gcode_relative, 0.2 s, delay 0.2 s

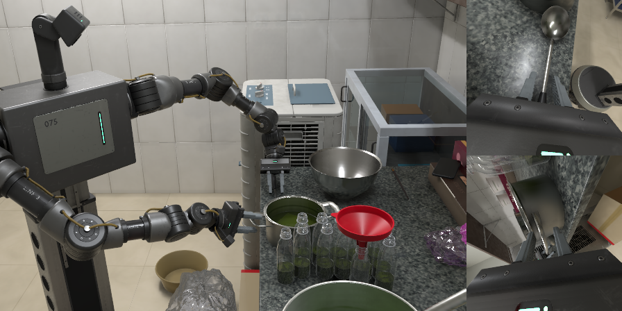R 455 375 911, 22 90 -38, -15 -35 -92, 36. L 279 653 846, 53 -48 -70, -67 -74 0, 32. Camera 1372 -499 1728, -69 59 -42, 67 75 -3

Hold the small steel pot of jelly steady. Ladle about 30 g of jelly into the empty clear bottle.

T1 G91 G1 X0.0 Y0.0 Z0.0 A0.0 B0.0 C0.0 S0.1
T2 G91 G1 X0.0 Y0.0 Z0.0 A0.0 B0.0 C0.0 S3.0
